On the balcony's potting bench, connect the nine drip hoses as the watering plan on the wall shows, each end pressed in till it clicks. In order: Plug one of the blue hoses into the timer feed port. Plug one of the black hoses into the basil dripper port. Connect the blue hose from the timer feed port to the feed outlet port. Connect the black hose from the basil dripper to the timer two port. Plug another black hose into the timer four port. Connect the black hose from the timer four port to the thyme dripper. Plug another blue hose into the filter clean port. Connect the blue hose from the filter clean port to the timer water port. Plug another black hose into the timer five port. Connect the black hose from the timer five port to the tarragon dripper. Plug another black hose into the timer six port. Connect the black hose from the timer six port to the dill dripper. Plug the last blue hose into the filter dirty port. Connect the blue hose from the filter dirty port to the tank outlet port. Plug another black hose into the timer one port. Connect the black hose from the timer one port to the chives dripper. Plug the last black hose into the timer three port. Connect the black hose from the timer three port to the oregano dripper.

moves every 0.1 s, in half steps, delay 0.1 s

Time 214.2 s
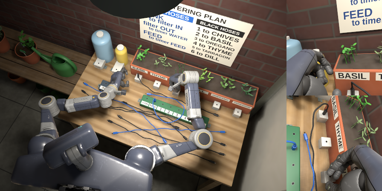C564 R542833418512598483445521581010t515534624i524559626m506560625r490540566l479539560e562793333 L474833437553574540509542410018t517476606i517430607m506456574r490460566l478461560e371815384

R464504511500464500500e485496532
R466512511500462500500
R466520511500462500500
R466530511500464500500
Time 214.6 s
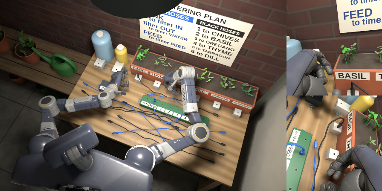C564 R534834421516598487425521562010t515534624i524559626m506560625r490540566l479539560e559793340 L474833437553574540509542410018t517476606i517430607m506456574r490460566l478461560e371815384

R466540511500464500500
R466548511502464500500
R466554511502464500500
R468560509500466500500
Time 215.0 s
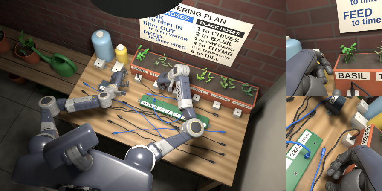C564 R527843425519598492410521538010t515534624i524559626m506560625r490540566l479539560e554797347 L474834437553574540509542410018t517476606i517430607m506456574r490460566l478461560e371815384

R471566508500468500500e471518532
R481562505500478500500e475522520
R490552500e484520512
R494530497500498500500e491514505
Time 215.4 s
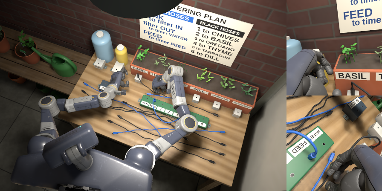C564 R522857427520598496404521517010t515534624i524559626m506560625r490540566l479539560e548803352 L474833438553574540509542410018t517476606i517430607m506456574r490460566l478461560e371815384

R498508498
hold
hold
R486514500502500498500
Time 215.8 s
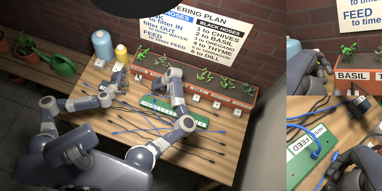C564 R521862427520598496403521516010t515534624i524559626m506560625r490540566l479539560e547805353 L474833437553574540509542410018t517476606i517430607m506456574r490460566l478461560e371815384

R473530502
R473532502
R484528502
R489520492
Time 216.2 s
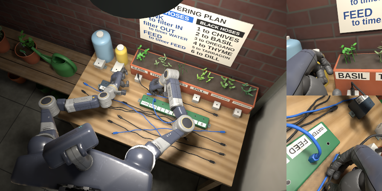C564 R517867428521598497404521516010t515534624i524559626m506560625r490540566l479539560e545807353 L474833437553574540509542410018t517476606i517430607m506456574r490460566l478461560e371815384

R488512488
R475506492
R462502500
R454500509e481498521
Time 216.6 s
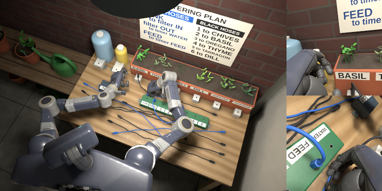C564 R514870427521598497404521516009t515534624i524559626m506558624r490540566l479539560e545810353 L474833437553574540509542410018t517476606i517430607m506456574r490460566l478461560e371815384

R453500515i500501500m500503502e478492525
R453500517
R453498517m500504502
R455498517i500502500
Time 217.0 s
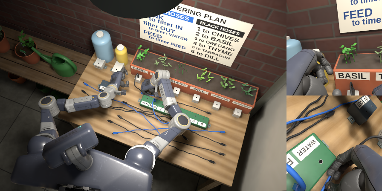C564 R504870430521598497404521516009t515534624i523558625m506558625r490540566l479539560e541809357 L474834437553574540509542410018t517476606i517430607m506456574r490460566l478461560e371815384

R457500516
R458498512
R465492507
R480474501
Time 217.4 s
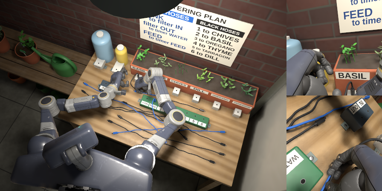C564 R495870433521598497404521516010t515535624i524560625m506559625r490540566l479539560e535809362 L474834437553574540509542410018t517476606i517430607m506456574r490460566l478461560e371815384

R494454499e505474505
R500428498
R500410498i500499500
R500416498
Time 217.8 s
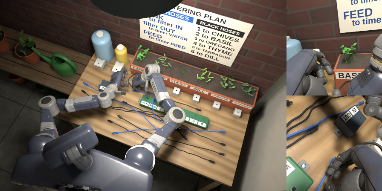C564 R492861434521598497404521516011t515535624i524561625m506561626r490540566l479539560e536804363 L474834437553574540509542410018t517476606i517430607m506456574r490460566l478461560e371815384

R498436498
R498464498m500500499
Ri500498500
hold
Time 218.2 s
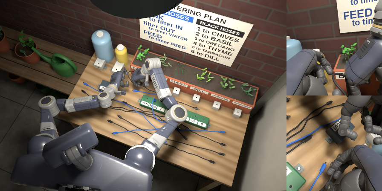C564 R492847434521598497404521516011t515534624i524560625m506561626r490540566l479539560e537798364 L474833437553574540509542410018t517476606i517430607m506456574r490460566l478461560e371815384

Rm501499500
Rm500499500
hold
hold
